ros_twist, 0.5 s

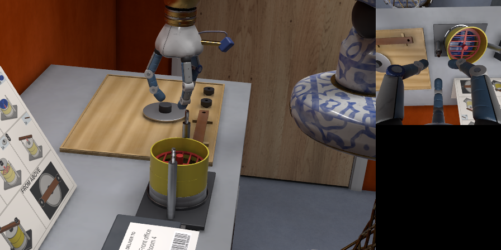R 468 315 984, 0 1 -100, 51 86 1, 45, tips 0 -31 146, 26 15 147, -26 15 147. Base. Camera 309 1409 1459, 11 -89 -44, -99 -14 5

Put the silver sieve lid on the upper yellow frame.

twist: {linear: {x: 0.056, y: -0.218, z: -0.059}, angular: {x: 0.00, y: 0.01, z: 0.02}}
gripper: {position: 0.045}
thumb: {thumb_x: 0.000, thumb_y: 0.000, thumb_z: 0.000}
index: {index_x: 0.000, index_y: 0.000, index_z: 0.000}
middle: {middle_x: 0.000, middle_y: 0.000, middle_z: 0.000}
cmd_vel: {linear: {x: 0.000, y: 0.000}, angular: {z: 0.000}}
